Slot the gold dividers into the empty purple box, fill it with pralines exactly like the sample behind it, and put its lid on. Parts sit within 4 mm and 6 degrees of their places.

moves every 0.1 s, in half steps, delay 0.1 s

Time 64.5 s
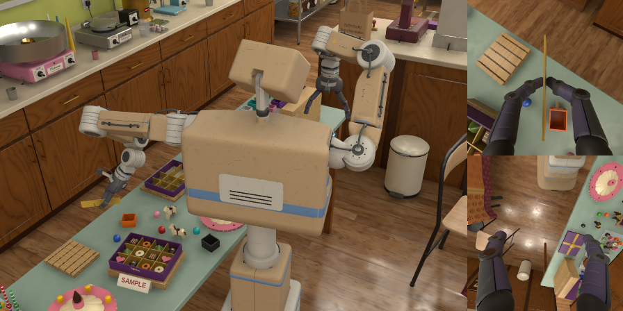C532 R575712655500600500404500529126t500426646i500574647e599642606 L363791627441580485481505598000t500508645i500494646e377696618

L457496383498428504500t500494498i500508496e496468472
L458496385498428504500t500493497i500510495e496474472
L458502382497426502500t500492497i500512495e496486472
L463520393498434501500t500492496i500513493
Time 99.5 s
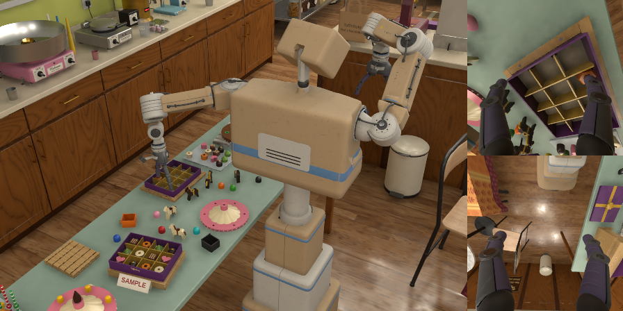C532 R628716697500600500414500552126t500426646i500574647e640647643 L414810694506599487451514586126t500575646i500426647e419706662

hold
L501500497
L503500498t500498500
L506500498
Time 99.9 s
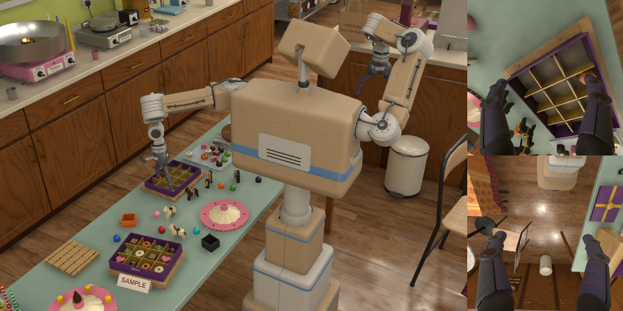C532 R628716696500600500414500552126t500426646i500574647e640647643 L414811694506599488451513586126t500576646i500426647e419706662

L508498497499500498500t500498501
L508498497
L508498497
L509498499
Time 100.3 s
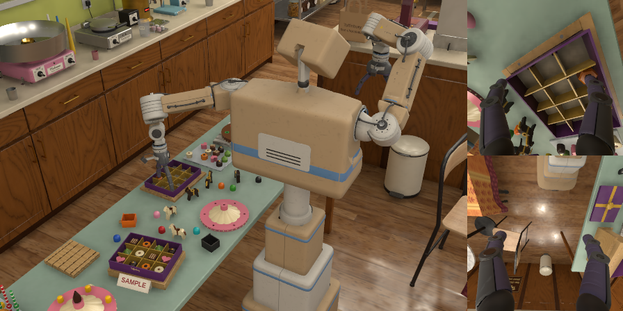C532 R628716697500600500414500552126t500426646i500574647e640647643 L415811694506599488451513586126t500576646i500426647e419706662

L509500499t500497501
L508500497
L508498497
Le501510502
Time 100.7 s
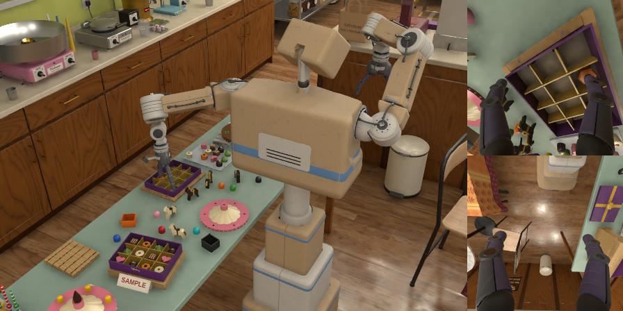C532 R628716697500600500414500552126t500426646i500574647e640647643 L417811694506599488451513586126t500575646i500426647e419707662

L505500497
L502498496
L500488496
L495474496
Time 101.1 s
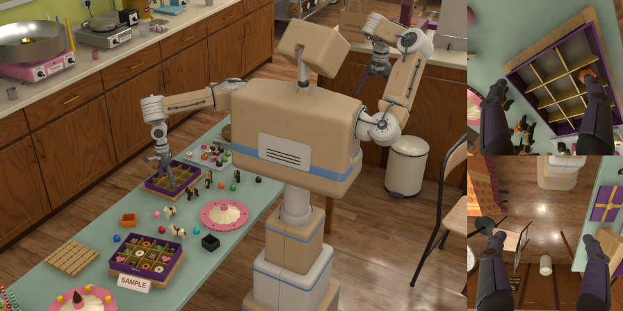C532 R628716697500600500414500551126t500426646i500574647e640647643 L417810694506599488451513586126t500574646i500426647e420708661

L490464495
L484460494t500501500
L490472495
L495488496
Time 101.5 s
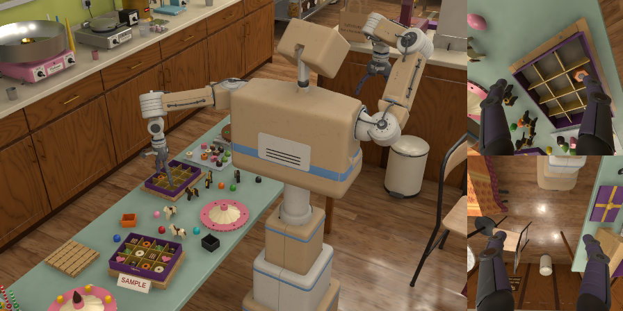C532 R628716697500600500414500552126t500426646i500574647e640647643 L415804694507599488451514586126t500573647i500426647e419703660

hold
hold
hold
hold
L496496509504506502500t500489500i500512500
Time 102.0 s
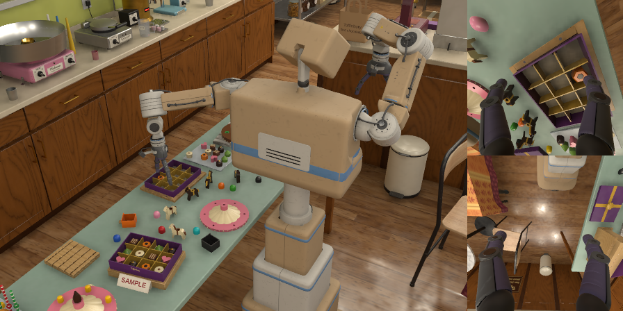C532 R628716697500600500414500552126t500426646i500574647e640647643 L414803694507599487451514586126t500574646i500426647e419702660

L492496521507510503500
L489496528507512503500t500490499i500511499
L489498528507514503500t500493499i500510499
L488498529508514505500t500494500i500512500
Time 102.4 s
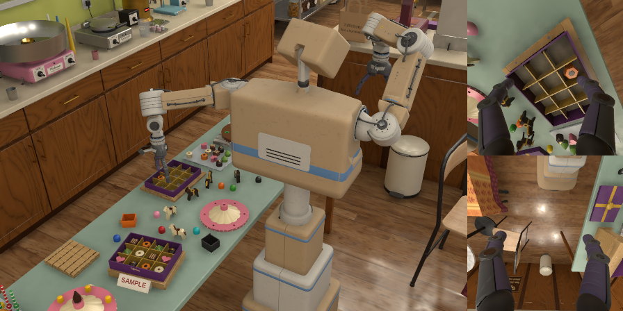C532 R628716697500600500414500552126t500426646i500574647e640647643 L413803699504599491457510590107t500562646i500439647e419702662

L488498526509514504500t500494500i500513500
L488496526508512502500t500494500i500513500
L488496526508512502500t500493500i500512500
L489496528508512505500t500493500i500512500
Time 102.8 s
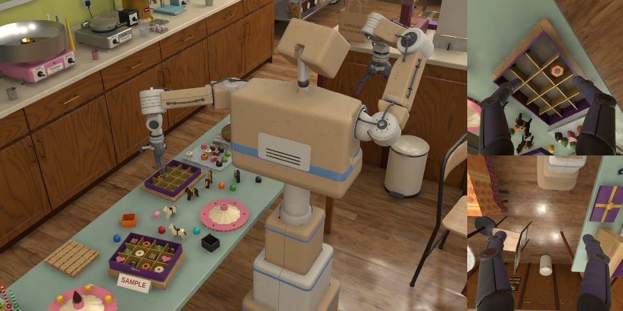C532 R628716696500600500414500552126t500426646i500574647e640647643 L410803705502600496465504594084t500554646i500454646e419702665

L490498525508512505500t500492500i500512500e500508507
L494498516t500492500i500512500
Lt500491500i500512500
L501496497t500492500i500512500
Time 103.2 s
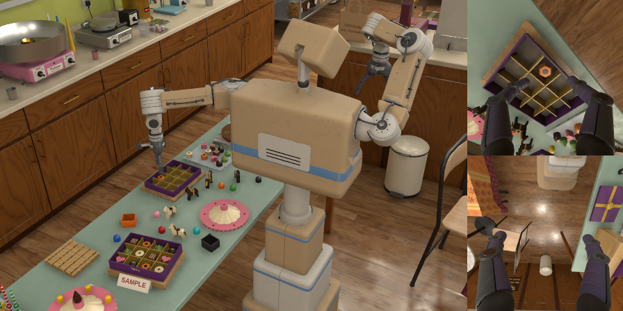C532 R628716697500600500414500552126t500426646i500574647e640647643 L408804710500600500472500596060t500544646i500468647e418703666

Lt500489500i500512500
Lt500488500i500510500
Lt500488500i500505500
Lt500487500i500503500
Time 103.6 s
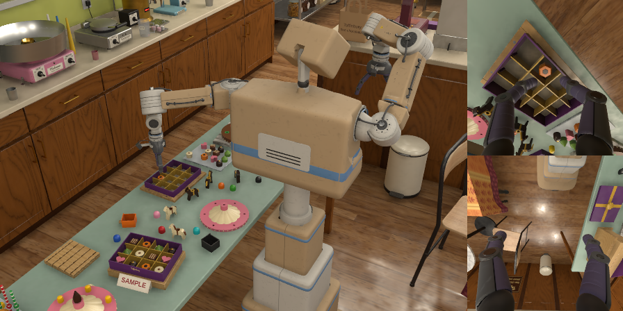C532 R628716697500600500414500552126t500426646i500574647e640647643 L408803710500600500472500596034t500531646i500481647e418703666

Lt500493500
Lt500497499i500507499
Lt500495500i500501500
Lt500496499i500503499
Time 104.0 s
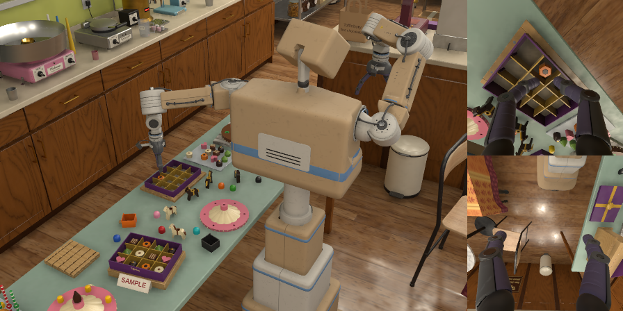C532 R628716697500600500414500552126t500426646i500574647e640647643 L408803710500600500472500596021t500522646i500485646e418703666

Lt500496500i500498500
hold
Li500498501
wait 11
L501502497
L501534497
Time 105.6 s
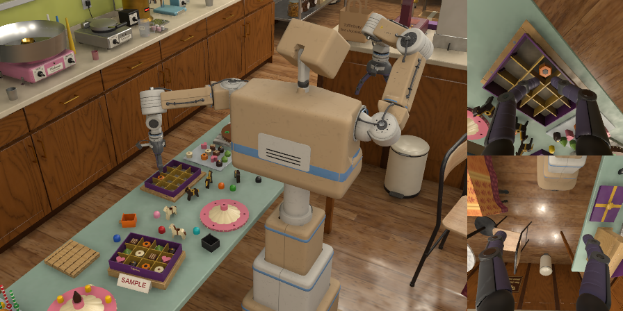C532 R628716697500600500414500552126t500426646i500574647e640647643 L408803710500600500472500596018t500518646i500483647e418703666

L501562497
L499550498
L501516497
hold
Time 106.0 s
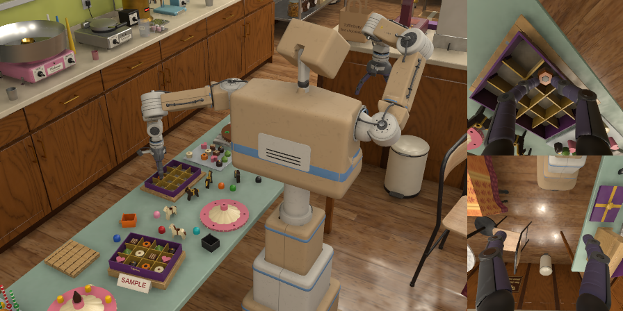C532 R628716697500600500414500552126t500426646i500574647e640647643 L408813710500600500472500596018t500518646i500483647e419708669

L502496496
hold
hold
hold
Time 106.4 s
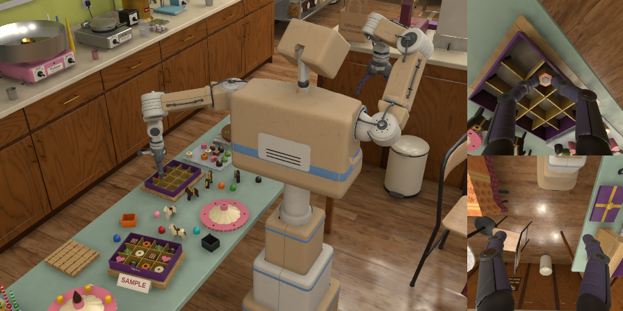C532 R628716696500600500414500552126t500426646i500574647e640647643 L408813710500600500472500596018t500518646i500483647e419708669

Lt500495500i500505500
hold
Lt500499500i500501500
Lt500500499i500503498
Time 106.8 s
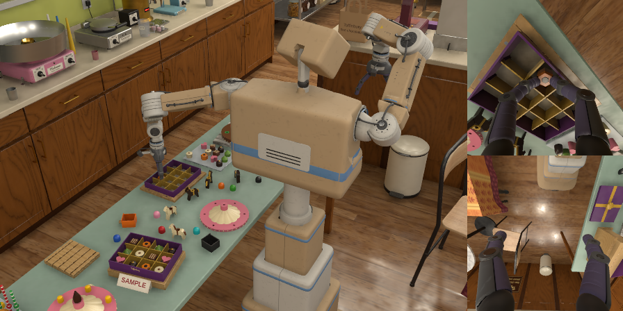C532 R628716697500600500414500552126t500426646i500574647e640647643 L408813710500600500472500596014t500515646i500485647e419708669

hold
Lt500497500i500505499
Lt500497500
hold
L501498497500502500500
L501498497500510500500
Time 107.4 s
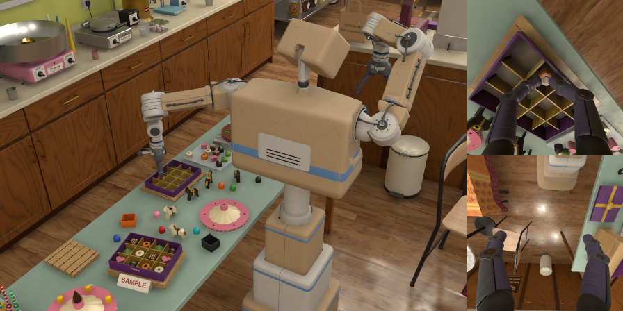C532 R628716697500600500414500552126t500426646i500574647e640647643 L408813710500600500472500596010t500513646i500487647e419708669

L501498497500518500500
L501498497500524500500
L499498498500524500500e501498502
L499498498500524500500
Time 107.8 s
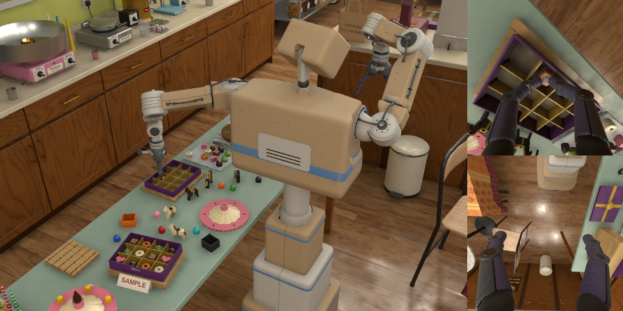C532 R628716697500600500414500552126t500426646i500574647e640647643 L408813710500600500482500598009t500514646i500488647e419707670

L501500497500524500500
L501500497500524500500
L501498497502522499500
L500498496502514499500
